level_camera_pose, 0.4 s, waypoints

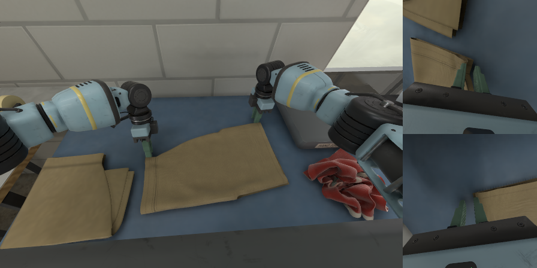R 234 511 490, 1 100 -5, 13 -5 -99, 18. L -187 498 310, 3 93 -38, -14 38 92, 18. Base. Head -4 52. Camera 1331, 0 79 62, 100 0 0
R559628372501600495513495401018 L453624328503593462486538592018 B500500500 E500500

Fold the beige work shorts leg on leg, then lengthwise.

R558626374501600499513499401018 L453623329501598480486520597018 E500499
